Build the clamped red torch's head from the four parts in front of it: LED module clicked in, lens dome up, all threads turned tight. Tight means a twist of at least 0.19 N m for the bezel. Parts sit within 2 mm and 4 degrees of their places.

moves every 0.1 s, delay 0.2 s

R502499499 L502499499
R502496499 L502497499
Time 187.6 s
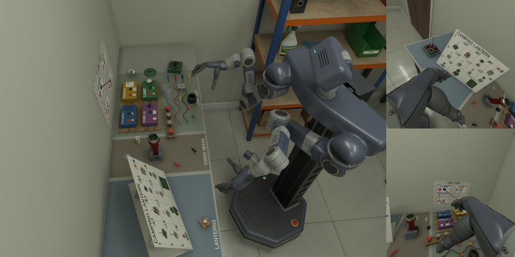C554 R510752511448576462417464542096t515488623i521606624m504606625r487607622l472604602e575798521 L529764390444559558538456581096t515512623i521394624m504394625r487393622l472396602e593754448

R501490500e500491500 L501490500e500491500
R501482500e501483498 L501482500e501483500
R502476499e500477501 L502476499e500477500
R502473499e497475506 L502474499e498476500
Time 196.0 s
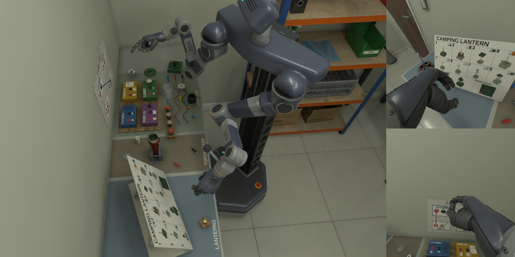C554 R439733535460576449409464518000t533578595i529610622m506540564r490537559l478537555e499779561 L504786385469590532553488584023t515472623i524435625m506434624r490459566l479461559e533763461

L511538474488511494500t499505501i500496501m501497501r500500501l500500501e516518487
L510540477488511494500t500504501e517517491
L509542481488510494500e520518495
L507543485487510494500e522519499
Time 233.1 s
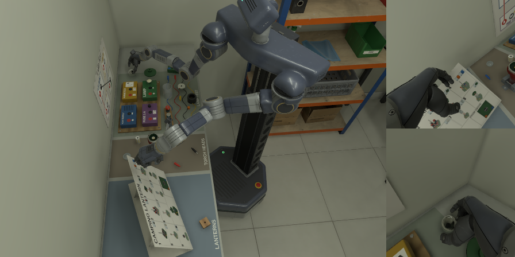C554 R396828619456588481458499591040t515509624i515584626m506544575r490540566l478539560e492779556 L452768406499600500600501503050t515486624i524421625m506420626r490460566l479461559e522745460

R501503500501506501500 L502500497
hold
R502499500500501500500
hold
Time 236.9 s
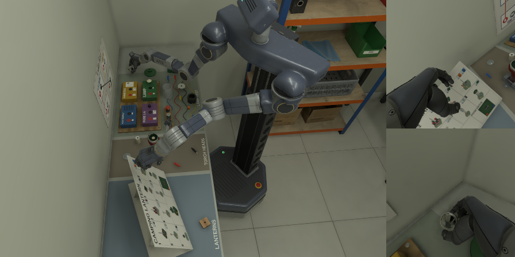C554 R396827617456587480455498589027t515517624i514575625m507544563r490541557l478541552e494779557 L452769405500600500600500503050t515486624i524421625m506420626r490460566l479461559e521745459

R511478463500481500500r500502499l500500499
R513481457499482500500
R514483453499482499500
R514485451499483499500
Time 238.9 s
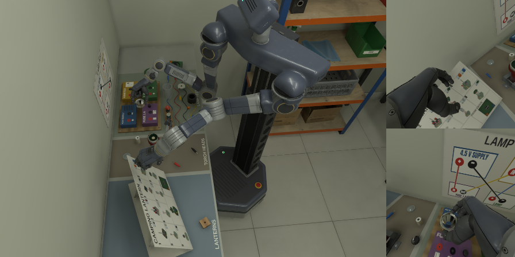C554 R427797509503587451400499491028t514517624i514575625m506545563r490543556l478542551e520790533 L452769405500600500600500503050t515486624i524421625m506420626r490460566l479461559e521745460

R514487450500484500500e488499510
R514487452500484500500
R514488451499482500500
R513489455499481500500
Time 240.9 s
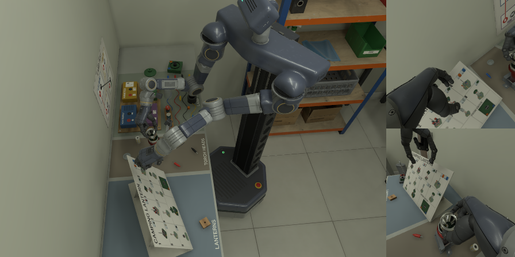C554 R447793461536587466434498425028t514517624i514575625m506545563r490543556l478542551e500787537 L452769405500600500600500503050t515486624i524421625m506420626r490460566l479461559e521745460

R501507500
R501506500
R502505500
R502503500
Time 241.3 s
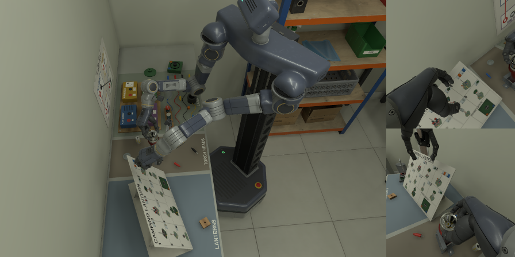C554 R447796461536587466434498425028t514517624i514575625m506545563r490543556l478542551e502787538 L452769405500600500600500503050t515486624i524421625m506420626r490460566l479461559e521745460

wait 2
Rt502511498i502489498
Rt500504500i500496500
Rt500499500i500501500
Rt499498500i499502500
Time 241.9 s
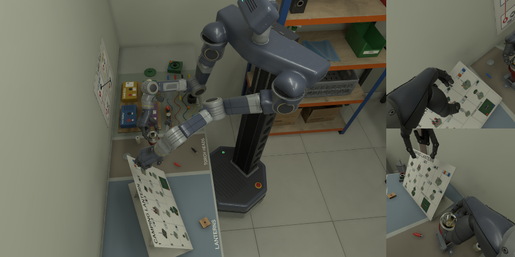C554 R447797461536587466434498425030t514516624i514578625m506545563r490543556l478542551e503787538 L452769405500600500600500503050t515486624i524421625m506420626r490460566l479461559e521745460

Rt500497500i500503500
Rt500496500i500504500
hold
R501498500m500499505r500498504l501499504
Rm500499506l500499503
Rt501500500m500500506r500498507l501498506
R502498500m500500506r500500504l500499503
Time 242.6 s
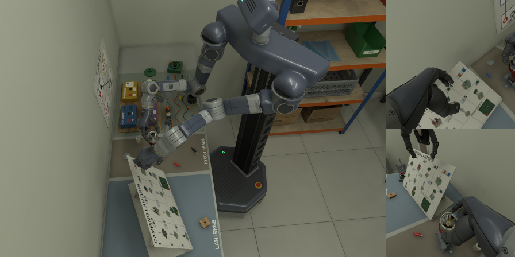C554 R447797461536587466434498425035t514512624i514581625m506544567r490541559l478541553e502787538 L452769405500600500600500503050t515486624i524421625m506420626r490460566l479461559e521745460

R502492500i501500500m500500505r500500504
R500486500500499501500m500499504r500500502l500500502
R495486499501497503500r500500502
R488492499503494505500r500500502
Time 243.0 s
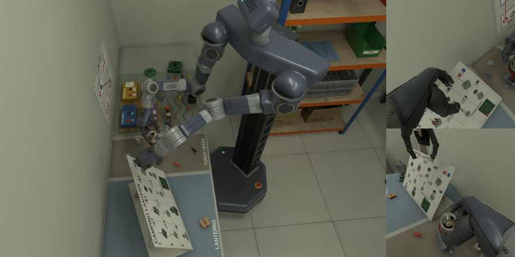C554 R447794461536587466434498425035t515512624i515581625m506544573r490541563l478540556e501787538 L452769405500600500600500503050t515486624i524421625m506420626r490460566l479461559e521745460

R476507499505491506500l501500501
R465521498506489508500r500499501l501500501
R460528497506489509500
R460530496506489510500l500500501
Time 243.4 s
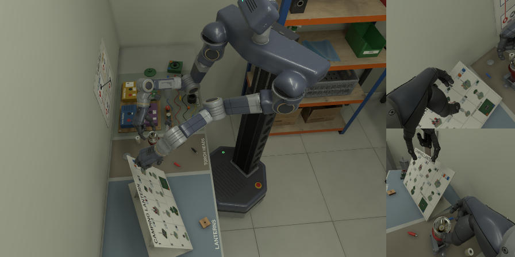C554 R436797461531592477445498417036t515512624i515581625m506543574r490541566l479539559e489782539 L452769405500600500600500503050t515486624i524421625m506420626r490460566l479461559e521745460

R462531495505489511500
R464534495505488512500
R469537496504487512500
R475540497504487513500
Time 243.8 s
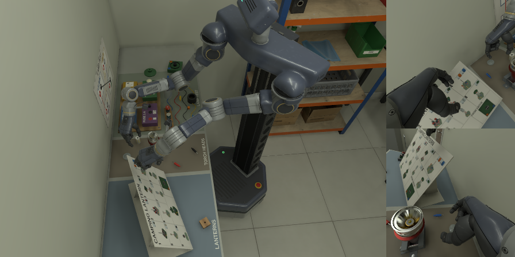C554 R418811459520597489461498408035t515512624i515581625m506543574r490540566l479539559e476775535 L452769405500600500600500503050t515486624i524421625m506420626r490460566l479461559e521745460

R482540497503489513500
R490537498502490511500
R496529499502492508500
R500520500501495506500
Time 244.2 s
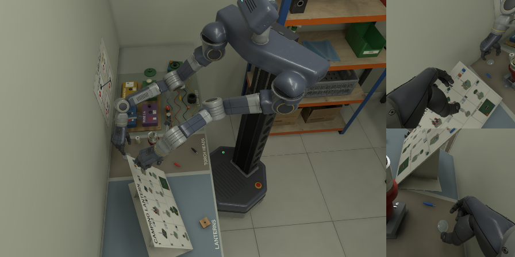C554 R408829458505600496479498402035t515512624i515581625m506543574r490540566l479539560e472771529 L452769405500600500600500503050t515486624i524421625m506420626r490460566l479461559e521745460

R502510500500497504500
hold
hold
hold
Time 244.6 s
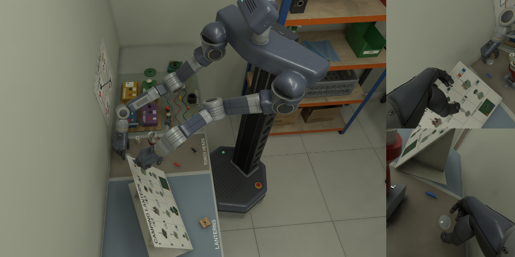C554 R408834458499600497484497401035t515512624i515581625m506543574r490540566l479539560e472772527 L452769405500600500600500503050t515486624i524421625m506420626r490460566l479461559e521745460

R501504498
R500509495500501500500
R501511496
R502510498
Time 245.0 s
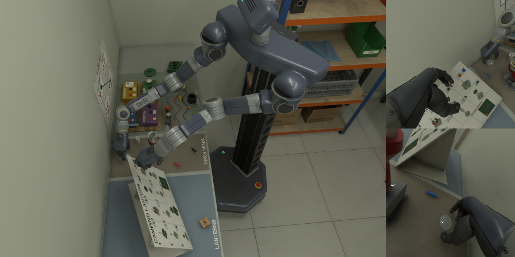C554 R407837456500600497484497401035t515512624i515581625m506543574r490540566l479539560e472771526 L452769405500600500600500503050t515486624i524421625m506420626r490460566l479461559e521745460

R502506500
hold
hold
hold
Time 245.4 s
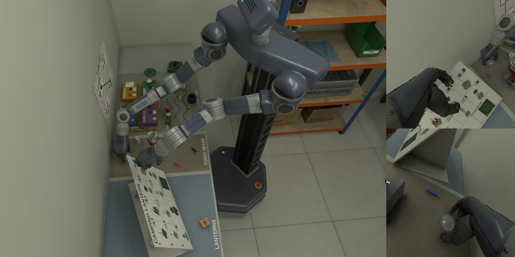C554 R407839456499600498483497401035t515512624i515581625m506543574r490540566l479539560e472771524 L453769405500600500600500503050t515486624i524421625m506420626r490460566l479461559e521745460

Rt500504500i500496500
Rt500505500i500495500
Ri500495500
Ri500495500
Rt500505500i500495500
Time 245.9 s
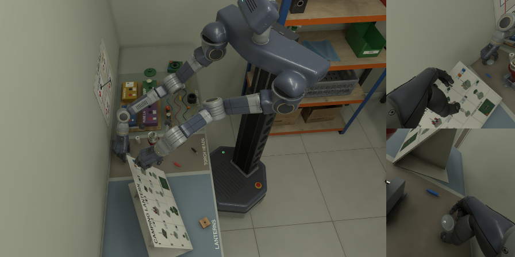C554 R407839457499600498483498401032t515513624i515576625m506543574r490540566l479539560e472771524 L452769405500600500600500503050t515486624i524421625m506420626r490460566l479461559e521745460

Ri500495500
Rt499500500i500495500
Ri500495500
Ri500495500
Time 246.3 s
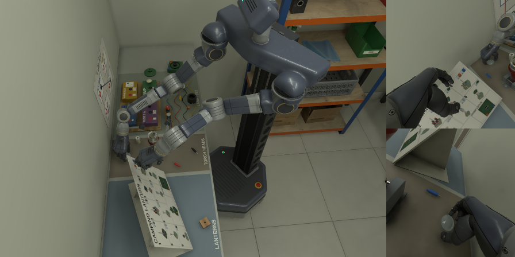C554 R407839456499600498483498401029t515513624i515570625m507543574r490540566l479539560e472771524 L452769405500600500600500503050t515486624i524421625m506420626r490460566l479461559e521745460

Rt500501500i500495500
Ri500495500
Ri500497500
Rt500506500i500496499
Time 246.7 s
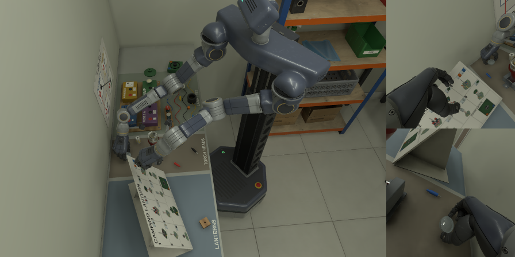C554 R407839456499600498483498401028t515512624i515566626m507543574r490540566l479539560e472771524 L452769405500600500600500503050t515486624i524421625m506420626r490460566l479461559e521745460

Rt500511499i501492497m500500498r500500498l500500498
Rt500515499i501489497m500500497r500500497l501500497
Ri501490497m500500497r500500497
R502501500m500500497r500500497l501501497
Rm500500497r500500497
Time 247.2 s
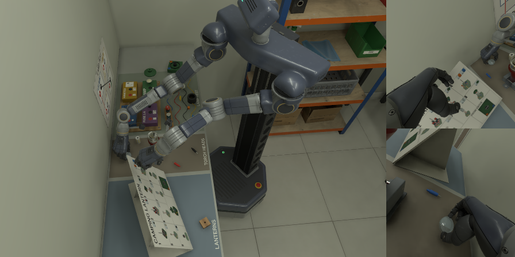C554 R407839456499600498483498401026t515513624i515564625m507543571r490540563l479539557e472771524 L452769405500600500600500503050t515486624i524421625m506420626r490460566l479461559e521745460

Rt500514498i502490497m500500497r500500497l500500498
R502500500m500500497r500500497l500500498
R502495500
R502489500m500500497r500501497l500501498e497498505
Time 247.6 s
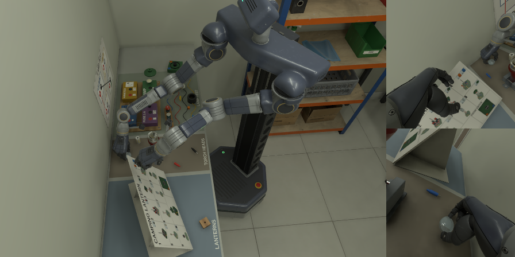C554 R407839456500600498483498401026t515513624i516565625m507543567r490540560l479540554e472771524 L452769405500600500600500503050t515486624i524421625m506420626r490460566l479461559e521745460

R502482500500500500500
R503476501500501500500
R507468501500502500500i501488497m500501498r500501499l500501498
R511461501500503500500
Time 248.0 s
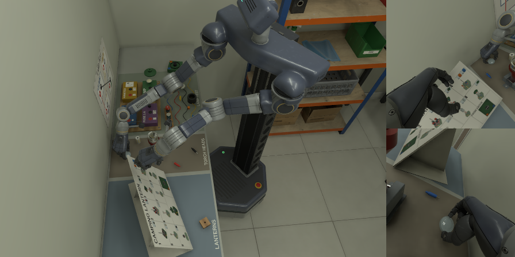C554 R407834456500600498483498401025t515514624i516565625m507543565r490541557l479541552e472771528 L452769405500600500600500503050t515486624i524421625m506420626r490460566l479461559e521745460

R516456501500503500500
R519453501500502500500m500501499r499501499
R523454501500502499500
R526456501500503499500e502501509
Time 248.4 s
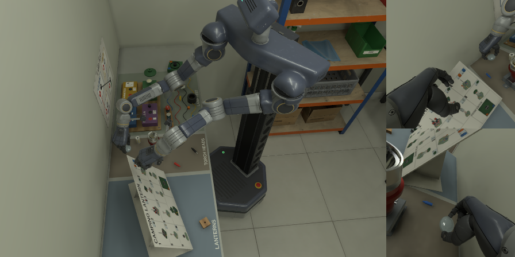C554 R412816457499600497479497402026t515514624i515565625m507544563r490541557l478542551e475773534 L452769405500600500600500503050t515486624i524421625m506420626r490460566l479461559e521745460

R529458502500503499500
R532459502501503500500
R536463502501504500500
R539468502500504499500
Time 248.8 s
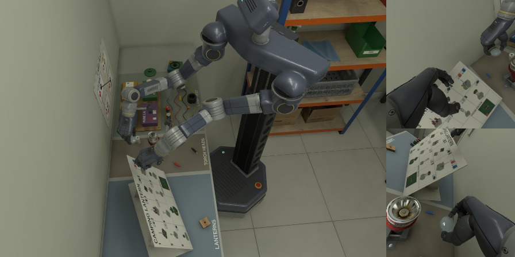C554 R425795458499600497474497403026t515514624i515565625m507545562r490542556l478542551e478775538 L452769405500600500600500503050t515486624i524421625m506420626r490460566l479461559e521745460

R539476502500504499500
R537486502500504499500
R527498501500504499500
R516505500501504500500
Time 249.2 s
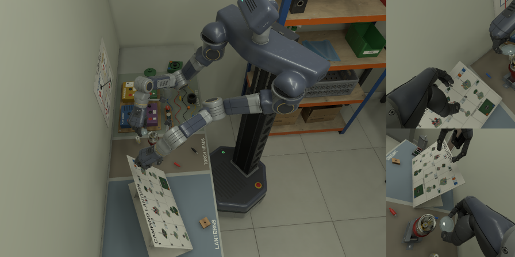C554 R440785459499600497468497405026t515514624i515565625m507545562r490542556l478542551e483779538 L452769405500600500600500503050t515486624i524421625m506420626r490460566l479461559e521745460

R508505499
hold
R502500500500500499500
hold
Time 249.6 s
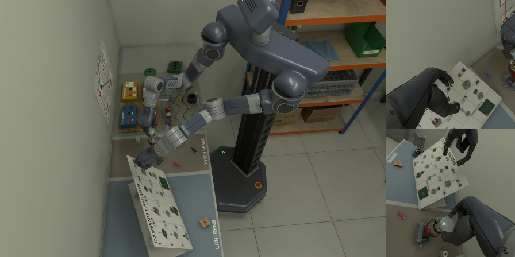C554 R446786459499600498464497407026t515514624i515565625m507545562r490542556l478542551e487781538 L452769405500600500600500503050t515486624i524421625m506420626r490460566l479461559e521745460

hold
R503505499
R504510498
R504510498
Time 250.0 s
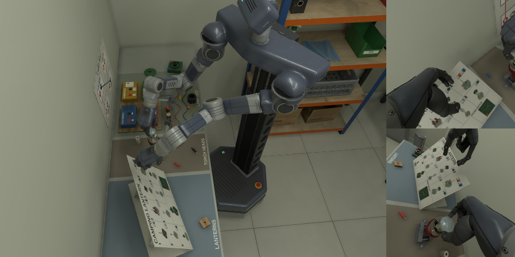C554 R446787459500600498464498407026t515514624i515565625m507545562r490542556l478542551e487781538 L452769405500600500600500503050t515486624i524421625m506420626r490460566l479461559e521745460

R503509499
R502507500
R501506500
R501503500500500501500
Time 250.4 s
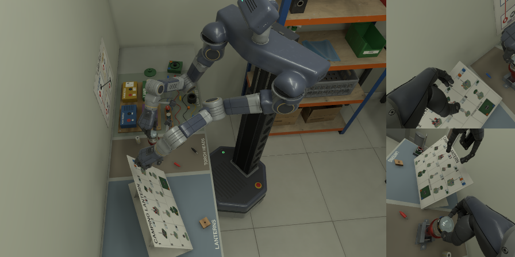C554 R447791458500600498464498407026t515514624i515565625m507545562r490542556l478542551e491783538 L452769405500600500600500503050t515486624i524421625m506420626r490460566l479461559e521745460

hold
hold
Rt500506500i501494499
Rt500499500i500499500
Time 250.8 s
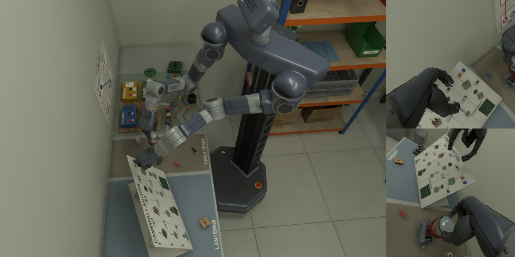C554 R447793459499600498464498407027t515514624i515566626m507545562r490542556l478542551e492783538 L452769405500600500600500503050t515486624i524421625m506420626r490460566l479461559e521745460

Rt500498500i500501500
Rt500498500i500503500
Rt500497500i500504500
Rt500493500i500512500m500499503r500499502l500499501
Rt500487500i500520500m500499506r501497503l501498505
Rt500491500i500518500r500499506l500499504
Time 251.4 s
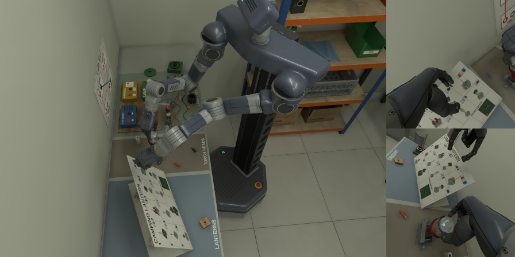C554 R447793459499600498464498407037t515507624i515575626m507544564r490541557l478541551e492783538 L452769405500600500600500503050t515486624i524421625m506420626r490460566l479461559e521745460

Rt500497500m499500506l501498504
Rt500503500m499500506r500499503l500499504
Rr500500502l501499504
R502498500r500500502l500500503
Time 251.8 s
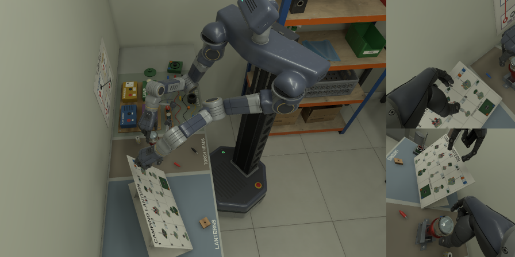C554 R447793459499600498464497407050t515502624i515589626m506544571r490540562l479539556e492783538 L452769405500600500600500503050t515486624i524421625m506420626r490460566l479461559e521745460

R502494500m500500501r500500502
R501487500r500500502e488494502
R501485501500502500500r500500502
R500487501500507500500
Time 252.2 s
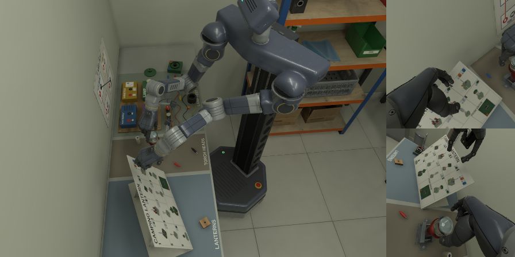C554 R447790458499600498464497407048t515504624i515589626m506544574r490540565l478539559e489782538 L452769405500600500600500503050t515486624i524421625m506420626r490460566l479461559e521745460

R498489503501511500500
R495492508501515501500
R491495514501518501500
R489499521501519500500
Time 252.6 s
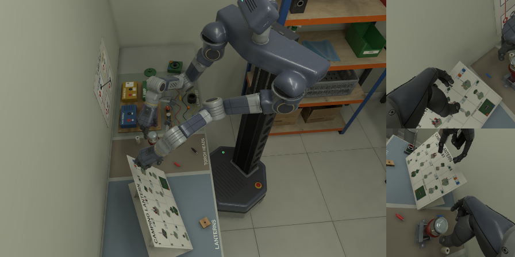C554 R444785461498600499446498416048t515504624i515589626m506544574r490540566l478539559e488782538 L452769405500600500600500503050t515486624i524421625m506420626r490460566l479461559e521745460

R490503530501519500500
R494508539501519501500
R500512545501517501500
R507514548501515500500
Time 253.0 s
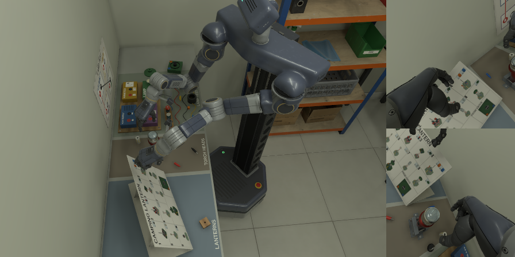C554 R440787474498600500426498432048t515504624i515589626m506544574r490540566l478539559e496785539 L452769405500600500600500503050t515486624i524421625m506420626r490460566l479461559e521745460

R513516549501513500500
R517517548501512500500
R521517547501510500500
R524518546501508500500
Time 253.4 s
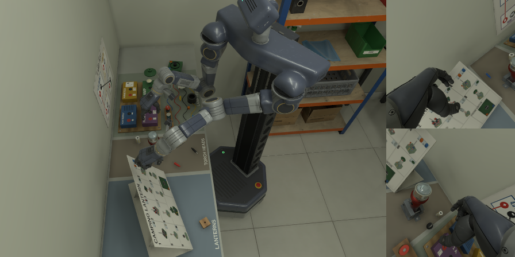C554 R445795498498600501413499451048t515504624i515589626m506544574r490540566l478539559e523790534 L452769405500600500600500503050t515486624i524421625m506420626r490460566l479461559e521745460

R527518545501508500500
R529518543501507500500e542482455
R530518542501506500500e532480458
R531518541501506500500e523480465
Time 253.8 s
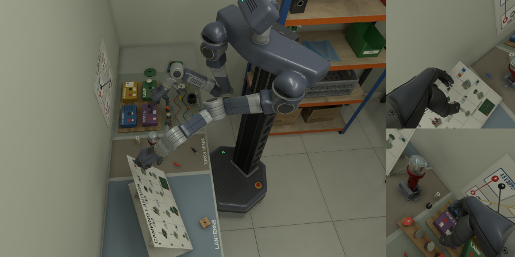C554 R455802515498600501408499461048t515504624i515589626m506544574r490540566l478539559e547785514 L452769405500600500600500503050t515486624i524421625m506420626r490460566l479461559e521745460

R533518540501506499500e515482471
R534518540500505499500e507487476
R535518539500505500500e500490480
R536519538500505500500e496494485
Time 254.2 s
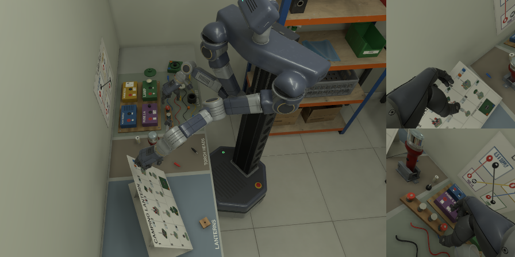C554 R469810533499600501405499469048t515504624i515589626m506544574r490540566l478539559e554777500 L452769405500600500600500503050t515486624i524421625m506420626r490460566l479461559e521745460

R537520537500504499500e492499491
R537520536500504499500e488503496
R535520533500504499500e493505503
R533520529500504499500e499505508
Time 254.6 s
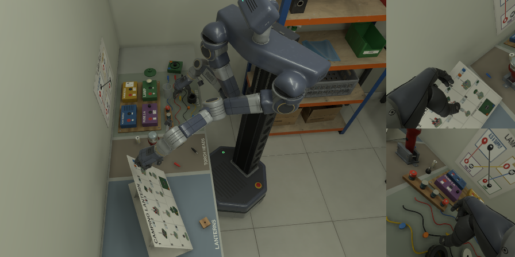C554 R485819550499600501403499476048t515504624i515589626m506544574r490540566l478539559e550776495 L452769405500600500600500503050t515486624i524421625m506420626r490460566l479461559e521745459

R527518523500504499500
R518515515
R510510508500502500500
R504504503500501500500
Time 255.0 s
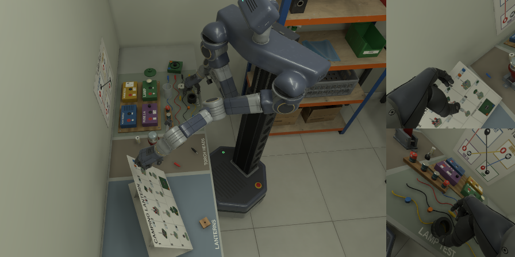C554 R497828560500600500402500481048t515504624i515589626m506544574r490540566l478539559e549778498 L453769405500600500600500503050t515486624i524421625m506420626r490460566l479461559e521745459

hold
hold
R498503499
R495508499
